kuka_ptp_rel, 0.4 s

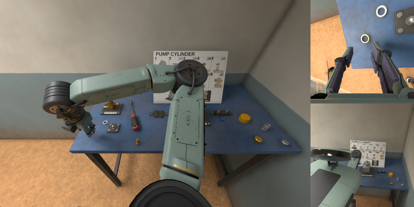R joints 2 109 -79 127 -87 79 123, 422 405 62, 15 30 -94, 10 -95 -28, 40. Torso joints 560. Base. Camera 235 24 494, 70 21 -69, 29 -96 0

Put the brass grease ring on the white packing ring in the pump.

PTP_REL {A1 -8.22, A2 -2.29, A3 -6.90, A4 -17.55, A5 12.10, A6 8.75, A7 -12.37}
